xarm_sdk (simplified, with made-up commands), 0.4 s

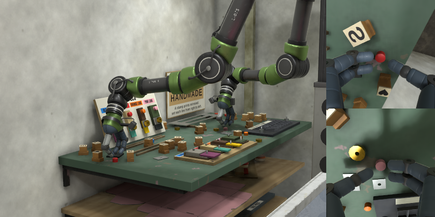R 457 -288 21, 0 -5 -100, 0 -100 5, 22, tips 0 -20 130, 12 19 130, -12 19 130. L 540 389 22, 0 -5 -100, -17 98 -5, 22, tips 0 20 130, 12 -19 131, -12 -19 130. Base. Camera -499 1587 435, 56 -81 -16, -82 -57 -1
right.set_servo_cartesian([457.4, -287.7, 21.0, 177.2, 0.0, -0.1])
right.set_gripper_position(151)
right.move_thumb(0.0, -20.3, 129.7)
right.move_index(11.5, 19.3, 130.4)
right.move_middle(-11.5, 19.1, 130.5)
left.set_servo_cartesian([539.9, 388.6, 21.7, -177.4, -0.2, -170.0])
left.set_gripper_position(151)
left.move_thumb(0.0, 20.2, 129.7)
left.move_index(11.5, -19.1, 130.7)
left.move_middle(-11.5, -19.4, 130.3)
base.move(0.0, 0.0, 0.0)

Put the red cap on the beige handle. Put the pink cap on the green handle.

right.set_servo_cartesian([457.6, -287.6, 1.0, 176.8, -0.3, -0.1])
right.set_gripper_position(84)
right.move_thumb(0.0, -15.8, 129.7)
right.move_index(11.5, 14.8, 130.4)
right.move_middle(-11.5, 14.6, 130.4)
left.set_servo_cartesian([540.2, 388.5, 2.0, -177.4, -0.1, -170.0])
left.set_gripper_position(83)
left.move_thumb(0.0, 15.2, 129.7)
left.move_index(11.5, -14.6, 130.7)
left.move_middle(-11.5, -14.9, 130.3)
